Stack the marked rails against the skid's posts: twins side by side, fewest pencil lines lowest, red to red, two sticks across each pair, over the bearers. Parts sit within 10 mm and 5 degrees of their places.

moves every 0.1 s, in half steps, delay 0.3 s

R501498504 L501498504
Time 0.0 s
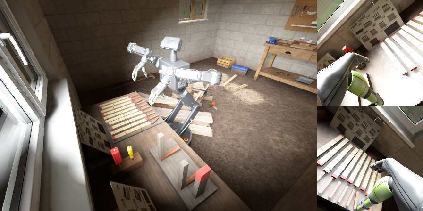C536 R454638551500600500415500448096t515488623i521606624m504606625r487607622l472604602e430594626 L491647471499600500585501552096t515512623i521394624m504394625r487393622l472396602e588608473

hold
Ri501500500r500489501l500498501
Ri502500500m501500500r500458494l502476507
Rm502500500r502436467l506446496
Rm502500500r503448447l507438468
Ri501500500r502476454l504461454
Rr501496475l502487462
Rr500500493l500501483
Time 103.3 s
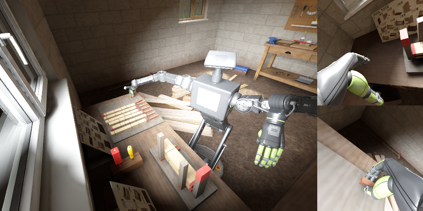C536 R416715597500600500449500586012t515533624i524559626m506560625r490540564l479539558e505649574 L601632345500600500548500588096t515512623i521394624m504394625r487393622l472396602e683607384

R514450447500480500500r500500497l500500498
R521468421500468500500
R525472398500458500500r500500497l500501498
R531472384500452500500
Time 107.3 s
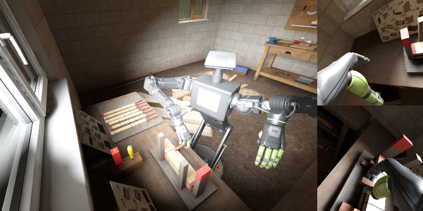C536 R535677392500600500549500413011t515534624i524559626m506560625r490543556l478542551e481618479 L601633344500600500548500588096t515512623i521394624m504394625r487393622l472396602e683607384

R542502431e556510438
R526500456
R510498481
hold
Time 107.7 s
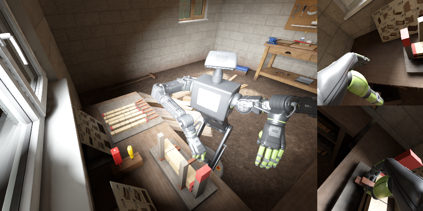C536 R551679369501600500552500415011t515534624i524559626m506560625r490543556l478542551e498622454 L601633344500600500548500588096t515512623i521394624m504394625r487393622l472396602e683607384

hold
hold
hold
hold
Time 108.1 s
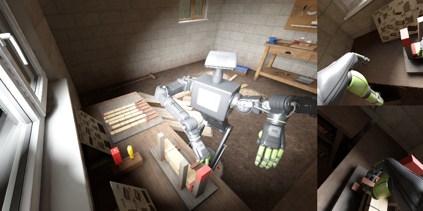C536 R552679367501600500552500414011t515534624i524559626m506560625r490543556l478542551e500622452 L601633344500600500548500588096t515512623i521394624m504394625r487393622l472396602e683607384

hold
R498496507
hold
hold
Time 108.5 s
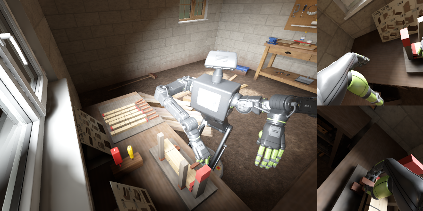C536 R552679367500600500551499414011t515534624i524559626m506560625r490543556l478542551e500622452 L601633344500600500548500588096t515512623i521394624m504394625r487393622l472396602e683607384

Ri499490497m500494498
hold
R495500498
R482504486500502500500
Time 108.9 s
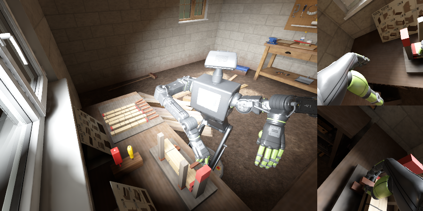C536 R552679367500600499551499414011t515534624i524559626m506560625r490543556l478542551e500622452 L601633344500600500548500588096t515512623i521394624m504394625r487393622l472396602e683607384

R469508475
R466514472498504501500
R472518476498504501500
R482518486
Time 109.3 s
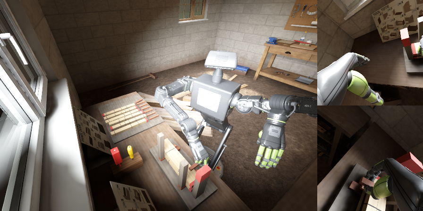C536 R549680365500600500551499414011t514534624i525559626m506560625r490543556l478542551e500623452 L601633344500600500548500588096t515512623i521394624m504394625r487393622l472396602e683607384

R492516495
R496514500
R499512503
hold
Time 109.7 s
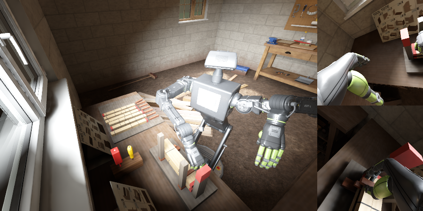C536 R544684360500600499549499413011t514534624i525559626m506560625r490543556l478542551e501628450 L601633344500600500548500588096t515512623i521394624m504394625r487393622l472396602e683607384

hold
hold
Rt501509498i498495498m500497499
R499500503t500501500i500499500m500499500
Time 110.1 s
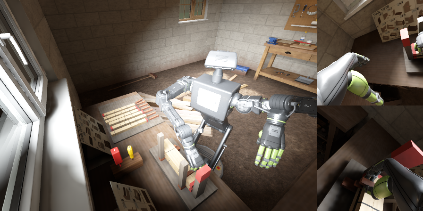C536 R544686359500600499549499413011t514533624i525558626m506560625r490543556l478542551e501630450 L601633344500600500548500588096t515512623i521394624m504394625r487393622l472396602e683607384

Rt500498500i500502500m500502500
Rt500497500i501504500m500504500
Rt500495500i500508500m500506500r500499502l500499501
Rt501496500m500504500r500498504l500498503
Rt501498500i499504500r500499503l501498506
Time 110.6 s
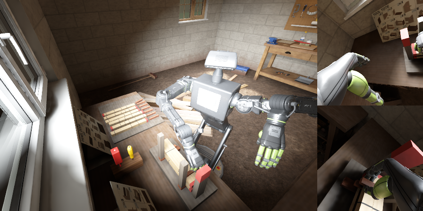C536 R544686359500600499549499413014t514531625i524559626m506561625r490543556l478542551e501630450 L601633344500600500548500588096t515512623i521394624m504394625r487393622l472396602e683607384

Rr500499506l500499504
R501496504l500500502
R501496504i500499500l500500502
R500496504r500500502
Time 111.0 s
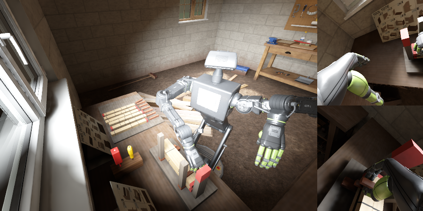C536 R544686359500600499549499413024t515527624i524567626m506566625r490541559l478540554e501630450 L601633344500600500548500588096t515512623i521394624m504394625r487393622l472396602e683607384

Rr500500502
Rl501500502
Rr500500502
R501486504r500499501
R501464504l500499501e506476498
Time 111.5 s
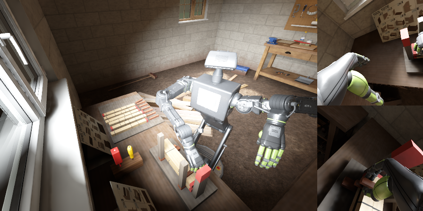C536 R544686359500600499549499413023t515527624i524566626m506566625r490541565l478540558e501630450 L601633344500600500548500588096t515512623i521394624m504394625r487393622l472396602e683607384

R505452513
R513454534
R509470563
R492486591
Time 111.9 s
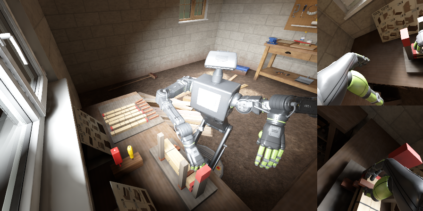C536 R544681360500600499549499413023t515527624i524566626m506566625r490540566l479539560e501628450 L601633344500600500548500588096t515512623i521394624m504394625r487393622l472396602e683607384

R472500607e437478577
R458506614e437482588
R452510615e442490595
R449510614502498499500e447500602
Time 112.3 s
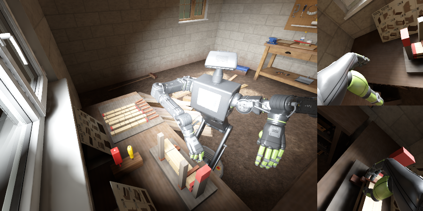C536 R544676374500600498549499413023t515527624i524566626m506566625r490540566l479539560e494620458 L601633344499600500548500588096t515512623i521394624m504394625r487393622l472396602e683607384

R446512612e453510606
R444512611e460512614
R439514611502498499500e468518619
R436514608e478526622
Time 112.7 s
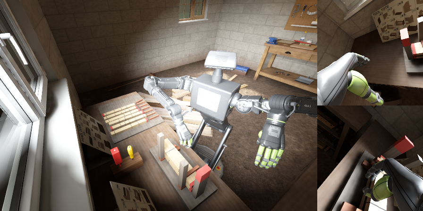C536 R533679399500600498550499413023t515527624i524566626m506566625r490540566l479539560e481618480 L601633344500600500548500588096t515512623i521394624m504394625r487393622l472396602e683607384

R431516605e488530626
R428516602e501532626
R428516602e512532628
R430516602502498499500e523532617
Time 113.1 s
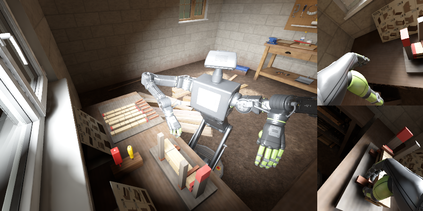C536 R518682424500600498550499413023t515527624i524565626m506566625r490540566l479539560e473623513 L601633344500600500548500588096t515512623i521394624m504394625r487393622l472396602e684607384

R430516604
R432516603
R436518608
R443518609503498501500
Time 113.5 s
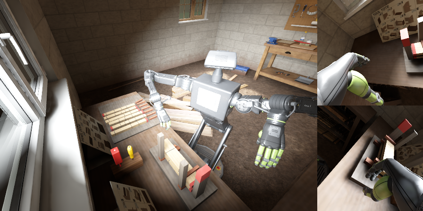C536 R504685443500600499551499414023t515527624i524565626m506566625r490540566l479539560e475629534 L601633345500600500548500588096t515512623i521394624m504394625r487393622l472396602e684607384

R451518613
R456518615
R463520617e575526574
R470520618500498500500e575528563
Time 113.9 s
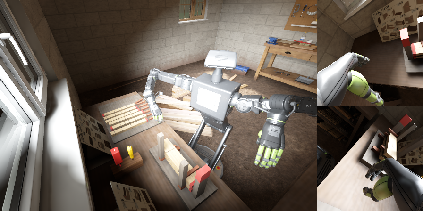C536 R491690467500600499551499414023t515527624i524565626m506566625r490540566l479539560e486635557 L601633345500600500548500588096t515512623i521394624m504394625r487393622l472396602e684607384

R474520617e574526553
R477520620
R480524615503498501500
R482530605
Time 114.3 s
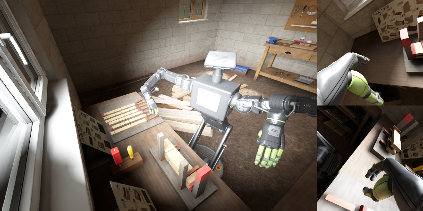C536 R483694492500600498552499414023t515527624i524565626m506566625r490540566l479539560e503641574 L601632345500600500548500588096t515512623i521394624m504394625r487393622l472396602e683607384

R486534582
R492536546
R494528517
hold
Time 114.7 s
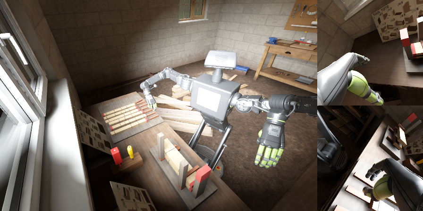C536 R479700516499600498552499415023t515527624i524565626m506566625r490540566l479539560e517643583 L601632345500600500548500588096t515512623i521394624m504394625r487393622l472396602e684607384

R499500498
hold
hold
hold
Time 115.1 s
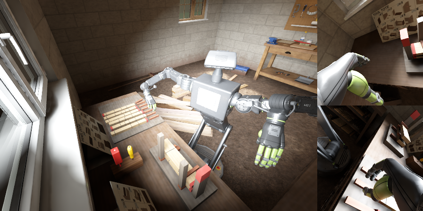C536 R478705520499600499552500415023t515527624i524565626m506566625r490540566l479539560e519644584 L601632345500600500548500588096t515512623i521394624m504394625r487393622l472396602e684607384

R499500498
R498500494e494508496
R498500494
hold
hold
